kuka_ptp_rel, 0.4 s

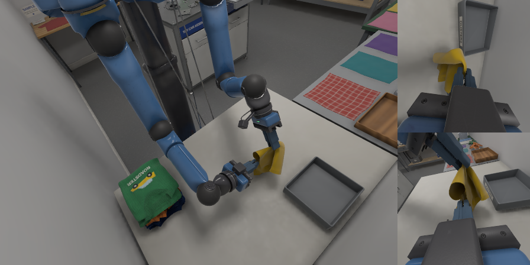R joints 3 18 76 69 -95 -86, 550 -35 132, 1 93 -36, 100 -1 0, 3. L joints -23 13 115 -8 -95 98, 564 45 195, 56 -8 -83, 81 -18 56, 8. Torso joints 691. Base. Camera 760 -329 796, -56 28 -78, 61 77 -16

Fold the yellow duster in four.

R: GRIP(0.0)
L: GRIP(5.2)
